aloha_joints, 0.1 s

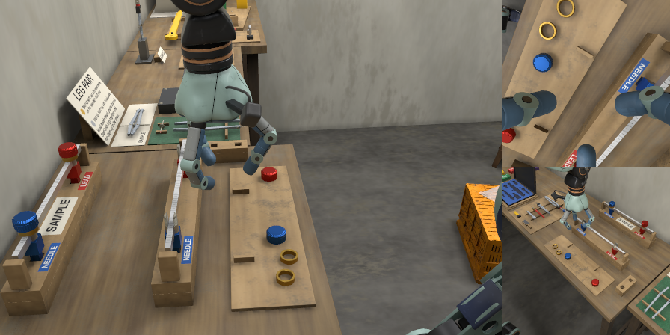R joints 7 27 84 2 62 4, 520 -67 142, -4 1 -100, 98 -21 -4, 54, tips 0 -36 139, 30 17 136, -30 17 136. Torso joints 218. Camera 617 491 477, -21 -84 -50, -97 26 -3
[0.129, 0.470, 1.466, 0.029, 1.078, 0.074, 0.38, 0.000, -0.036, 0.139, 0.030, 0.017, 0.136, -0.030, 0.017, 0.136, 0.218]

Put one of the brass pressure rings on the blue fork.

[0.104, 0.440, 1.534, 0.024, 1.029, 0.100, 0.37, 0.000, -0.038, 0.141, 0.029, 0.017, 0.134, -0.030, 0.017, 0.135, 0.218]
